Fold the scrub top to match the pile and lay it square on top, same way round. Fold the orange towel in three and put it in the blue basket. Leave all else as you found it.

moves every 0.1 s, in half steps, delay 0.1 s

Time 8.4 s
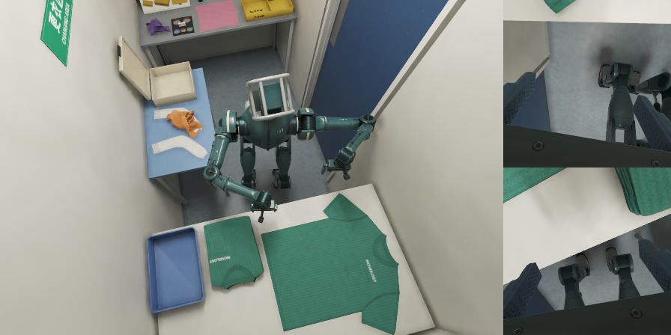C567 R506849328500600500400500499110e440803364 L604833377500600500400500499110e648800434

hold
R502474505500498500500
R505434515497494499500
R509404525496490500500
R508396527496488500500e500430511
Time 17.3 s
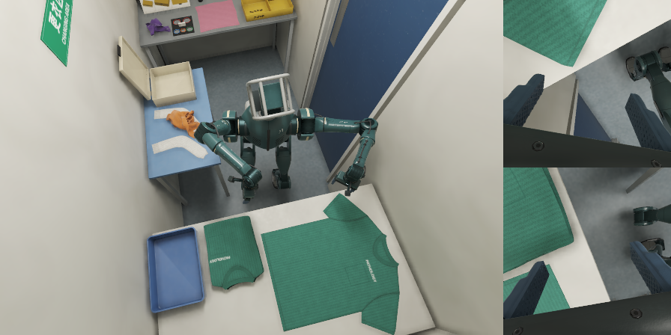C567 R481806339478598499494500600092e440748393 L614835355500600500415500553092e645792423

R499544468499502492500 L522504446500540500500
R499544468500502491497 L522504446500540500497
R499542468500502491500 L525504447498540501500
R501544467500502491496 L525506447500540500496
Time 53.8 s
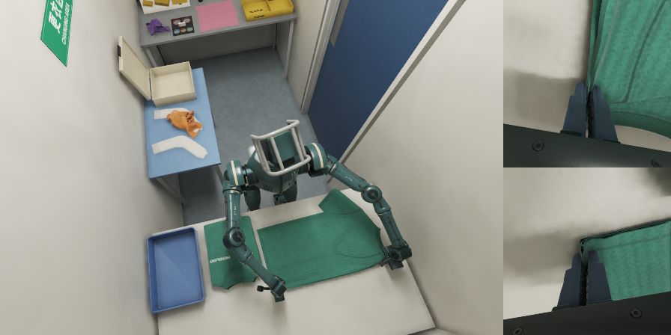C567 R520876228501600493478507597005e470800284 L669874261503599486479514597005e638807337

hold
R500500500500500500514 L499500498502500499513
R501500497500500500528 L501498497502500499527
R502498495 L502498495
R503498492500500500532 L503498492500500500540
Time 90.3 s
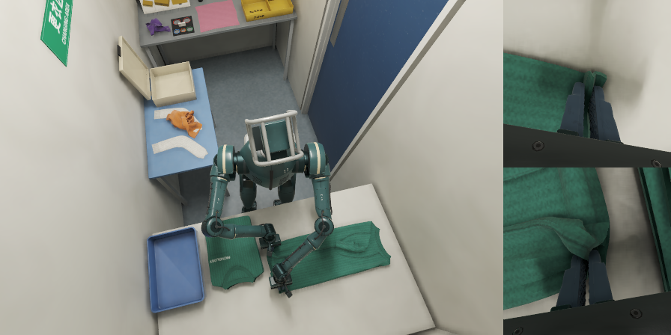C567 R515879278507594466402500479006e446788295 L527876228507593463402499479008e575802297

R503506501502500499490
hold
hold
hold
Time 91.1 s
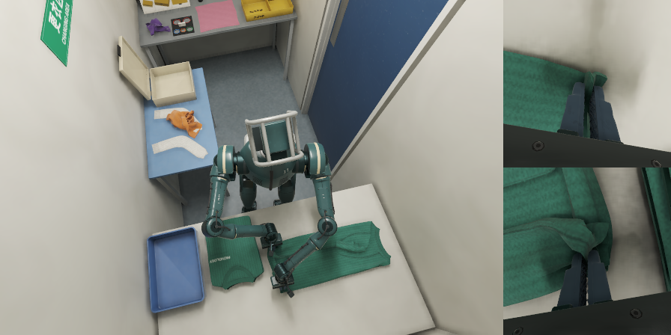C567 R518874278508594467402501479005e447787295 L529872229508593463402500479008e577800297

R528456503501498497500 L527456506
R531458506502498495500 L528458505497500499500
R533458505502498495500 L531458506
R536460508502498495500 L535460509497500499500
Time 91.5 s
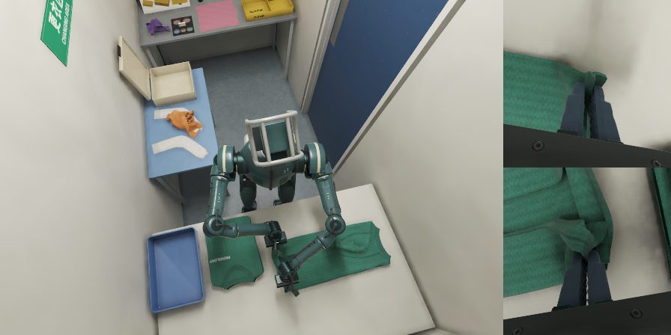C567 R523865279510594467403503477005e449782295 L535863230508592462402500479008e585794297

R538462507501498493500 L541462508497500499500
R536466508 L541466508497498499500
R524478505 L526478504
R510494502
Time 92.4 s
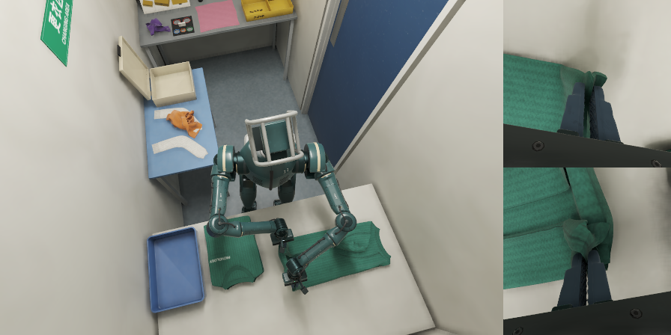C567 R531857281514594468403506476005e454778295 L543855232509591461402500478008e595788299

R543462509499496492500 L543462509495500498500
R556450513499496492500 L558450512493500499500e557466521
R554452513499496492500 L554452513
R554452513500496491500 L553452511496500500500
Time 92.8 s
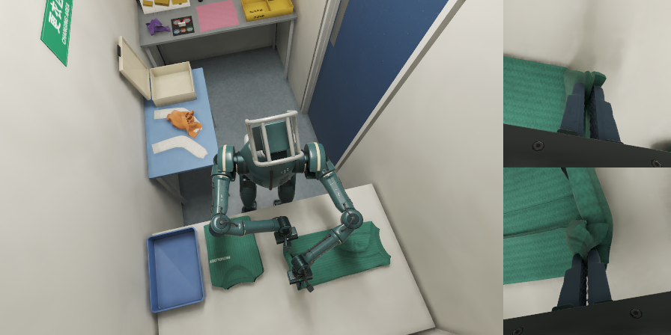C567 R538851283518593468404510474005e457776295 L550849234510590458402500478008e603785302

R554454513500496491500 L553454511495500498500
R556452513498498490500 L553452511495500498500
R553452511498498490500 L553450511495500498500
R551452512499496492500 L553452511495500498500
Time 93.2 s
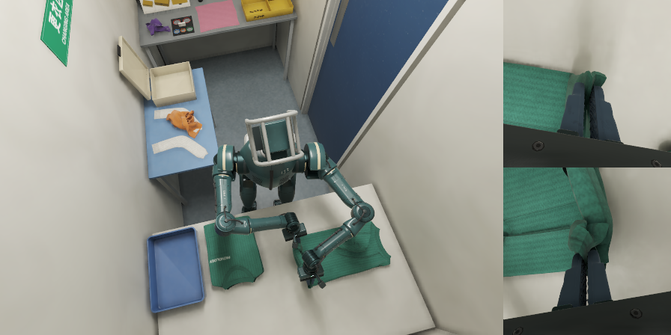C567 R550841285524592468405516472005e463772296 L561839236510588454402500478008e613779308

R554452513499496492500 L553452511495500498500
R554452513499496492500 L554454513495500498500e541474539
R554452513500496491500 L554452513495500498500e539478539
R553452511500496491500 L553452511495500498500e537486538
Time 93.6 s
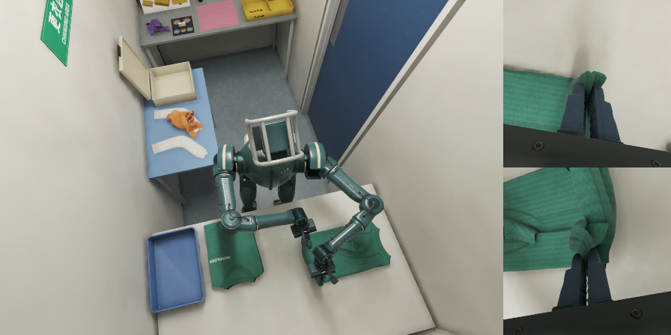C567 R561831288530590468407520470005e470769297 L572829239511586451402500478008e622775315

R551454510499498492500 L551454510e534488537
R532472508499498494500 L534472507497500499500
hold
R499500498499500498500
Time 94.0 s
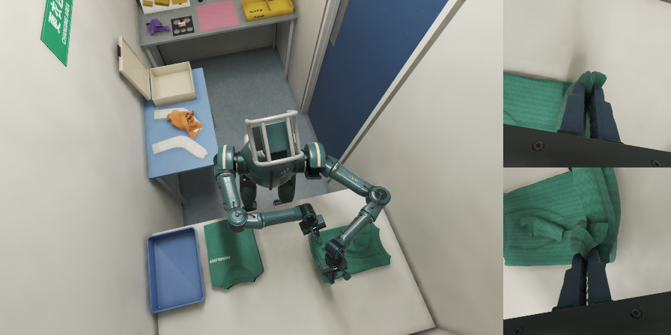C567 R571822290535588468409525468005e476767299 L582820241511585448402500479008e629773322

hold
hold
R501500502
hold
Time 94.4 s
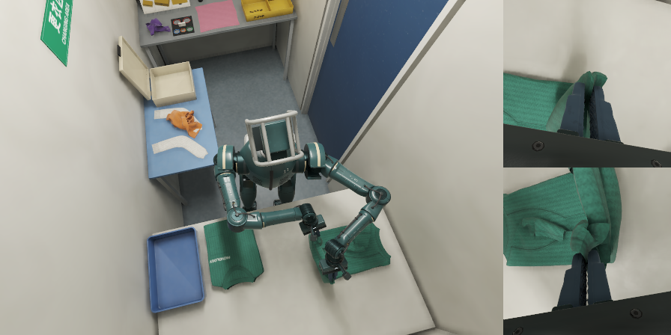C567 R570822290536588468409525468005e476767299 L582820241512585448402500479008e629773322

hold
R497500499 L495500498 B500501501
R492500497 L489500496 B500502503
R484500494500502500500 L482500495500502500500 B500503505
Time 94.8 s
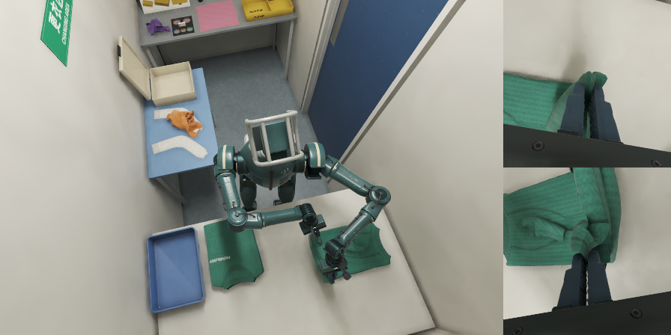C567 R570822290536588468409525468005e476767299 L582820241512585448402500478008e629773322

R479500492500504500500 L475500493 B500505507
R474500492500504500500 L467500490500504500500 B499506509
R472500491500504500500 L462500488500504500500 B499508512
R467500489500506500500 L457500486500506500500 B499509513
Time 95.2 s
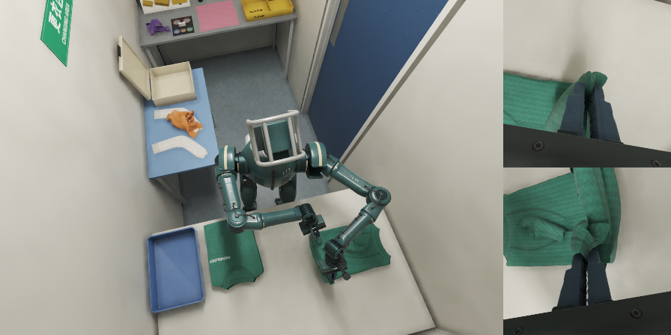C567 R570822290536588468409525468005e476766297 L581820241512585448402500478008e629773321

R459500487500506500500 L450498485500506500500 B500510515
R454500485500506500500 L444500483500508500500 B499511516
R451500484500508500500 L437500482500508500500e462492469 B499512518
R449500483500508500500e455488496 L433500482500508500500e457492467 B499513520
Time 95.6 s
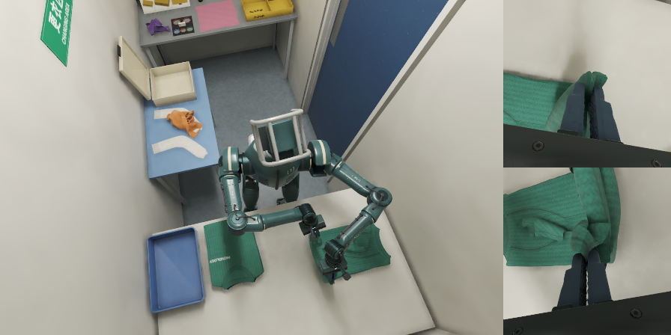C567 R570822290536588468409525468005e476766295 L581820241512585448402500478008e630772320

R444500483500508500500 L430498481498508501500e453494464 B499514521
R441500480500508500500 L427500478498508501500e451498463 B499515522
R437500482501510502500 L422502478500510500500e449500464 B499515523
R436498480501510502500 L420500478500510500500e447500464 B499516524
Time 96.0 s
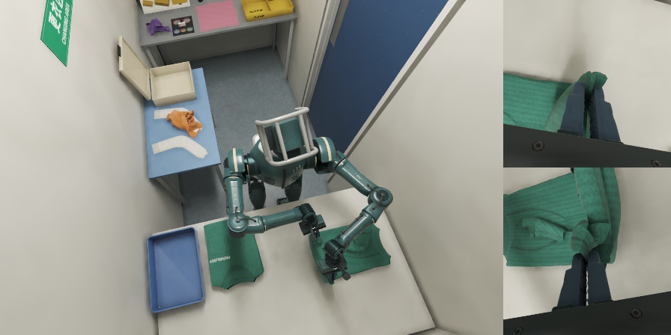C567 R570822290536588468409526468005e477764292 L581820241512585448402500478008e630771320

R435500481500510500500 L418500477500510500500e443500464 B499516524
R435500481500510500500 L417500475500510500500e441502465 B498517525
R434500479500510500500 L415500476500510500500e436500465 B498517525
R434500479500510500500 L415498476500510500500 B499517525
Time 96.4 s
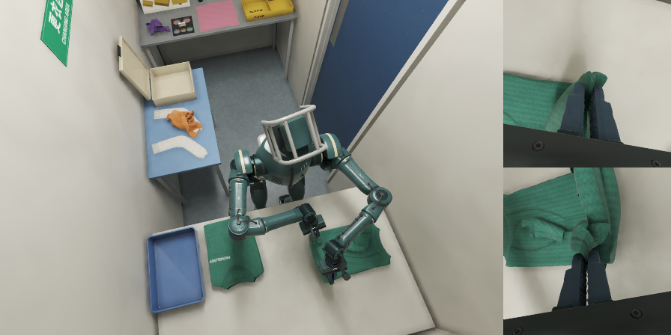C567 R570822290535588468409525468005e478763290 L581820241512585448402500478008e629771321

R432502480500510500500 L415498476498510501500 B499516525
R434502479500510500500 L417500475498510501500 B499516525
R435500481500510500500 L418500477500510500500 B498516524
R437498482500510500500 L420500478500510500500e435502476 B499516524
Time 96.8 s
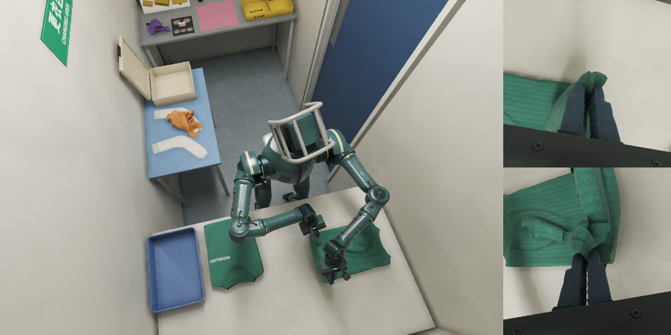C567 R570822290535588468409525468005e478764288 L581820241512585448402500478008e627772323

R439500481500510500500 L423500479500510500500e436502478 B499516523
R442500482500508500500 L428498480498510501500e438502479 B499515522
R446500482500508500500 L430500481498508501500e440502483 B499514520
R450500485500508500500 L435500483500508500500 B499512519
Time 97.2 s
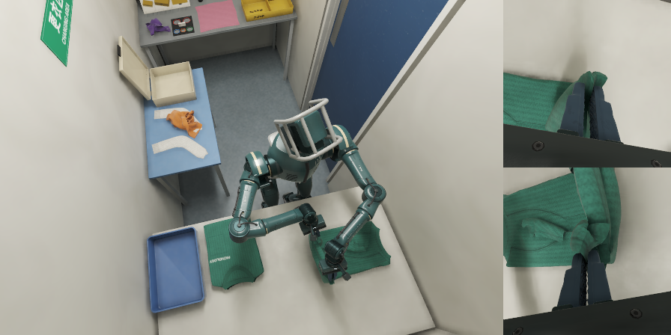C567 R570822290536588468409525468005e478765288 L582820241511585448402500479008e625773326

R451500484500508500500 L440500483500508500500 B499512518
R457502486500506500500 L447500484500506500500 B499511517
R462500488500506500500 L452498486498506501500 B499510515
R467500490 L458500488 B499508512
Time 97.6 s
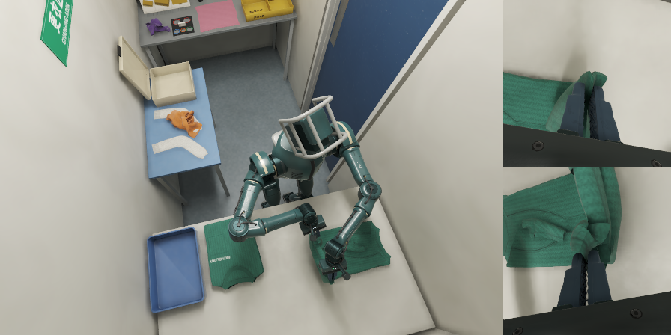C567 R571822290536588468409525468005e478766289 L582820241512585448402500479008e621774329

R472500491500504500500 L464502488500504500500 B500507510
R477500493500504500500 L469500490 B500506509
R482500495 L479500492500502500500 B500505507
R488500497500502500500 L486500498 B500503505
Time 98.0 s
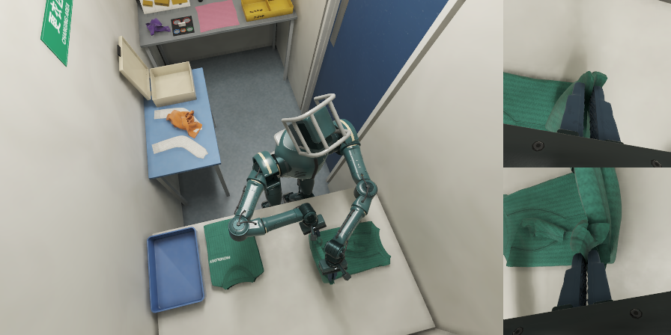C567 R571822290536588468409525468005e478767290 L582820241512585448402500478008e618776331

R492500497 L491498500500502500500
hold
L499500498
hold
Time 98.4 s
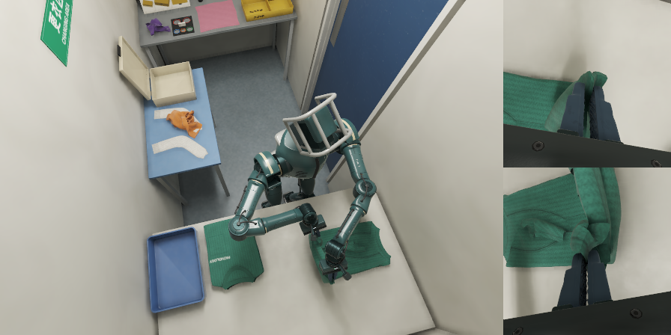C567 R570822290535588467409525468005e478768290 L582820241511585448402500479008e617776332

hold
R500500500
hold
hold
R527484506503500501500 L527484506
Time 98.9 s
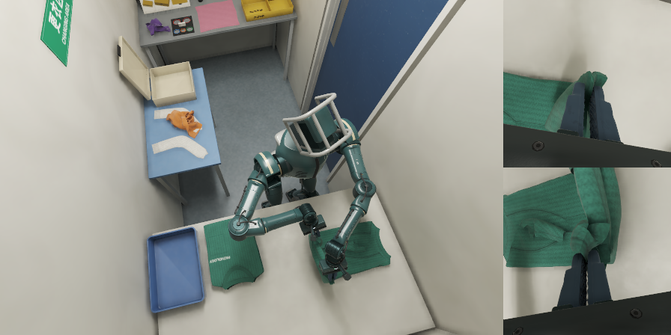C567 R570822290535588467409525468005e478768290 L582820241511585448402500479008e617776332

R551470512504500500500 L551470512503500501500
R566466517505498502500 L567466514
R565472517506498499500 L565474513503500501500
R561478515506500499500 L560480513502500499500
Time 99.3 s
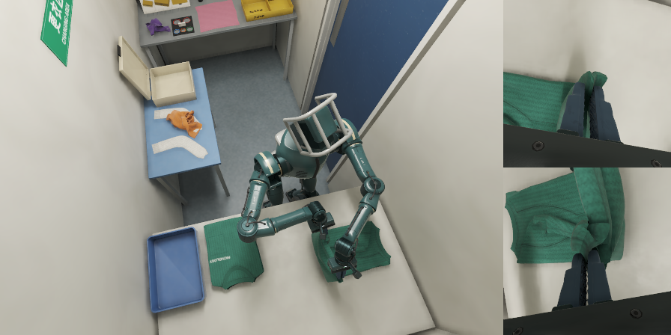C567 R581817292534589470408525469005e487764288 L592815243511586449402499479008e625773333

R560486513506500499500 L560488513504498500500
R559496515504498500500 L558496514e541490513
R558504514506498499500 L558506512504500500500
R557514514 L556516513504500500500
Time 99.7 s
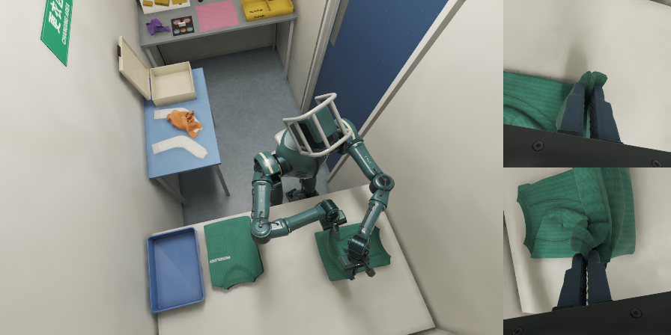C567 R593815295534590474408526469005e501762286 L604813246511587451402500478008e635772336

R556524513505500498500e557504501 L556526513505500502500
R554536513505500498500e555514500 L556534513504500500500
R553540511506498499500e555522500 L554540513504500500500
R551548512506498499500e553526501 L551548512504500500500
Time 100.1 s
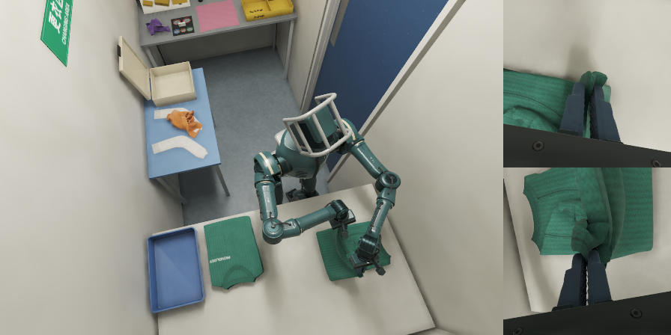C567 R605820298535591478409528471005e513763286 L616818248510588454402500478008e644774339

R551552512505500498500 L551552512504500500500
R551554512505500498500 L551554512504500500500
R551552512 L550554513504500500500
R549550511505498498500 L549552511504500500500
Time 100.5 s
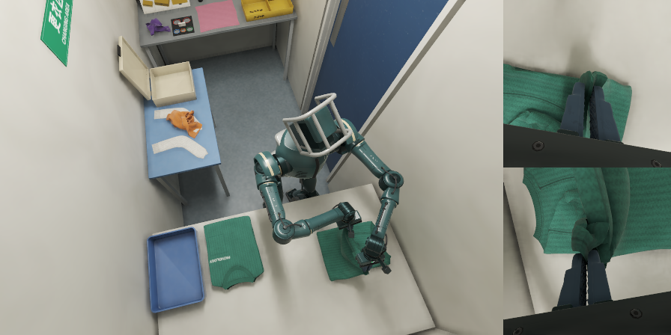C567 R615831300535592482409529471005e524769286 L626829251510590457402500478008e651779343

R547550512505498498500 L549548511503500501500
R546548510505500498500 L549548511503500501500
R547548512505500498500 L544548511503500501500
R544548511505500496500 L543550509503500501500e513518510
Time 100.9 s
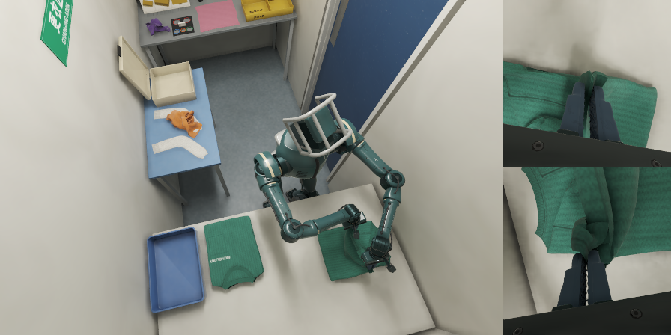C567 R625842303536592485409531472005e533777288 L636840253509591459402500478008e656785346

R542550510505498496500 L543552509503498501500
R542552510 L542552510503498501500
R542554510503500497500 L541554513504500500500
R542550510505500496500 L542552510
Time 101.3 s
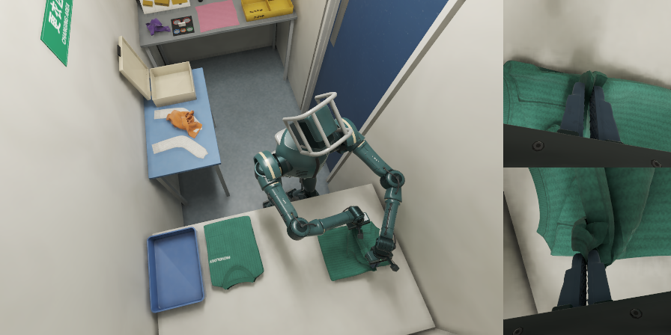C567 R634852305537592488410533472005e542784291 L645851255509592461402500478008e658790348

R539550509505500496500 L542552510
R542550510505498496500 L542552510503500501500
R544550511505498496500 L544550511
R544548511 L546548510
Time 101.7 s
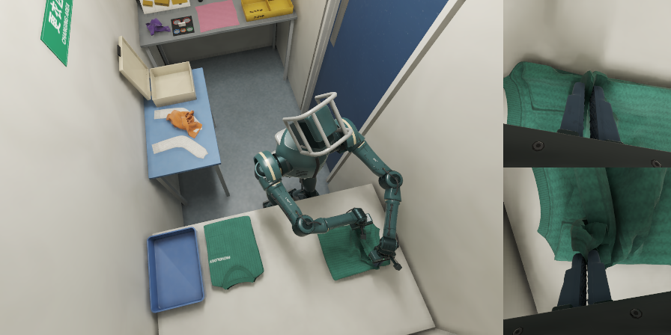C567 R643863307540591492411536473005e549792296 L654861257508593463402500478008e660796350

R542542510 L544544511
R527526508 L527528508
hold
L499500498
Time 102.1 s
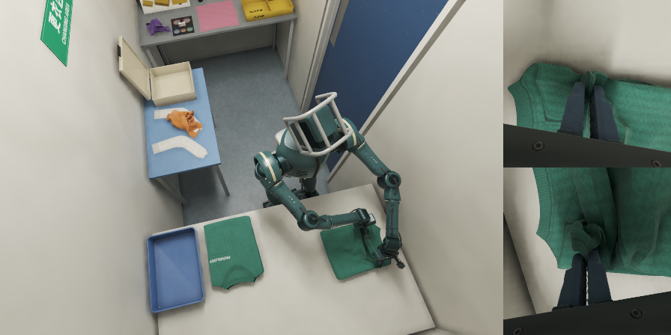C567 R650870308540591492411537473005e556798303 L661869259508593463402499478008e660801352

hold
hold
hold
hold
R508504503 L508504503e506508499
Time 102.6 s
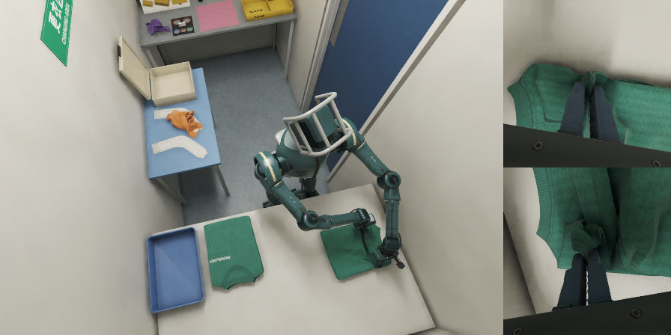C567 R650870308541591492411537473005e556798303 L661869259508593463402500478008e660801352

R515508504 L515508504e507514506
R518510507 L518512507e506512504
R517508508 L515508504
L511508504
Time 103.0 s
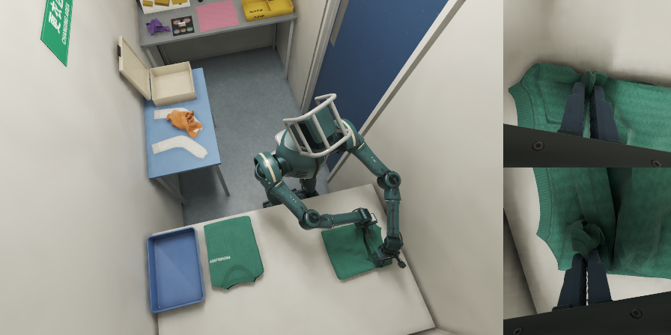C567 R653871309540591492411537473005e558800305 L664870259508593463402500478008e661802353

R505502502
R502500499
hold
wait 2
R503500501501500502514 L503500501502500499510
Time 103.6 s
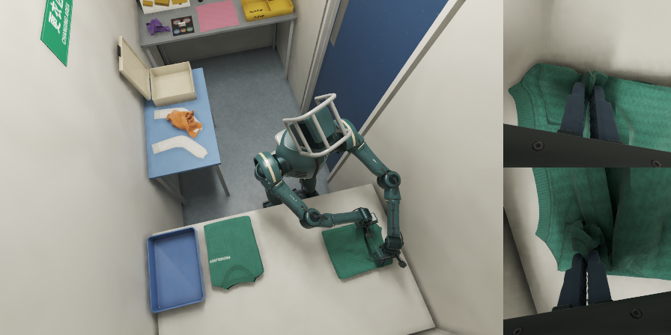C567 R654872310541591492411537473005e559801306 L665871260508593463402500478008e661803353

R504500500501500502526 L504500500502500499522
R510498502 L509498500500500500500
R512496503500502500524 L514496502500500500520
R518494505 L518494505
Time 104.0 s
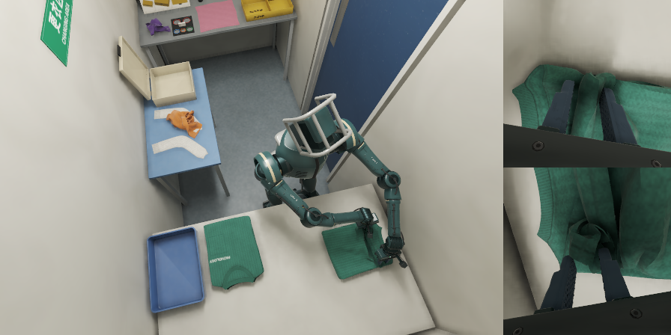C567 R655872310540591493411537473032e560801307 L666871260508593464402500478034e661803353

R518494505500500500512 L519494505500500500509
R518494505 L517492503
R514488502 L514488502
R510476502 L509474500
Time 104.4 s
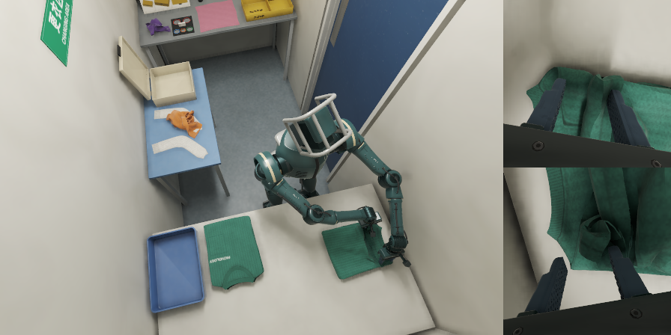C567 R658870311540592492411536473048e563801311 L670869261508593464402500478048e662802354

R506460499 L506460499
R499440498 L499440498
R492430497 L493430499
R493450499 L493450499
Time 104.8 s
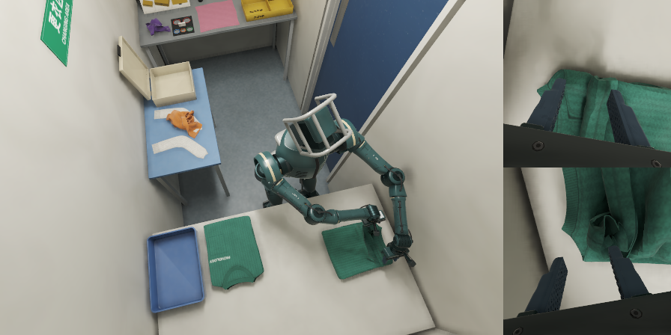C567 R659860311540591492411536473048e564797310 L670860261508593464402500478048e665799355

hold
L500500500
hold
R496494502 L496496500
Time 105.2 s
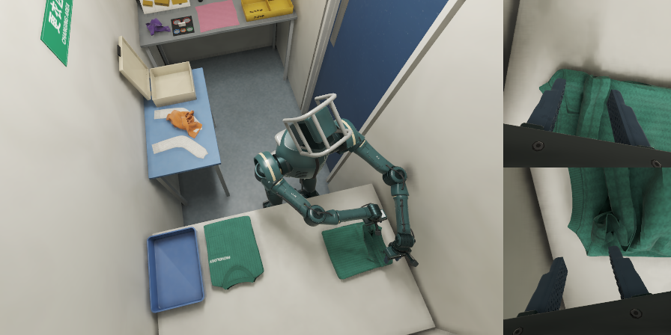C567 R658856311540592492411536473048e563793308 L670855261508593464402500478048e666796355

R473474503502500504500 L475476498503500501500e498480495
R450450505503500507500 L453452497504500500500
R435438507505502511500 L437438495507500501500
R434434509504502514500 L436436498507500501500
